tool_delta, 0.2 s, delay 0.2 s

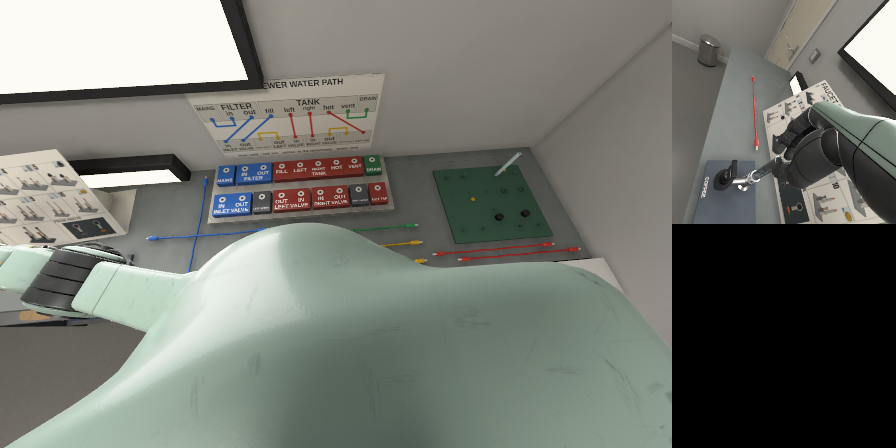R -858 528 161, -4 100 1, -91 -4 42, 12, tips 19 41 148, 30 71 150, 8 72 150, -13 50 71. Base. Camera 1641, 0 91 41, 100 0 0

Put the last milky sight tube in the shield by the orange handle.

R500501478500500500501t500500500i501502500m500500500r500498508 B500500500
